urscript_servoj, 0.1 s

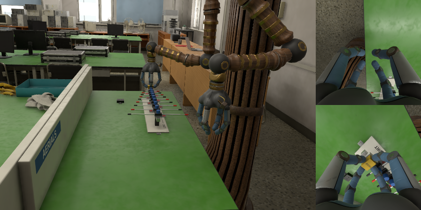R joints 17 -9 7 112 1 -103 -121, 428 -402 117, 0 0 -100, -13 99 0, 27, tips 0 -24 174, 30 0 177, 0 23 175, -29 0 177. L joints -3 -51 39 133 30 -89 -152, 120 474 164, 0 0 -100, 61 79 0, 36, tips 0 28 179, 28 0 179, 0 -28 179, -28 0 179. Torso joints 637. Base. Camera 339 1572 624, 1 -95 -31, -100 -3 4
servoj([0.2942, -0.1563, 0.1198, 1.9548, 0.0160, -1.8002, -2.1134]) # right
rq_move(220) # right
set_thumb([0.000, -0.024, 0.174]) # right
set_index([0.030, 0.000, 0.177]) # right
set_middle([0.000, 0.023, 0.175]) # right
set_ring([-0.029, 0.000, 0.177]) # right
servoj([-0.0548, -0.8981, 0.6838, 2.3200, 0.5201, -1.5500, -2.6505]) # left
rq_move(208) # left
set_thumb([0.000, 0.028, 0.179]) # left
set_index([0.028, 0.000, 0.179]) # left
set_middle([0.000, -0.028, 0.179]) # left
set_ring([-0.028, 0.000, 0.179]) # left
set_torso([0.637])
set_base([0.000, 0.000, 0.0000])

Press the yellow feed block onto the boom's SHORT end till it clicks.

servoj([0.2946, -0.1558, 0.1207, 1.9538, 0.0153, -1.7995, -2.1148]) # right
rq_move(215) # right
set_index([0.031, 0.000, 0.177]) # right
set_middle([0.000, 0.025, 0.175]) # right
set_ring([-0.030, 0.000, 0.177]) # right
set_thumb([0.000, 0.027, 0.178]) # left
set_index([0.027, 0.000, 0.178]) # left
set_middle([0.000, -0.027, 0.178]) # left
set_base([0.000, 0.000, 0.0001])
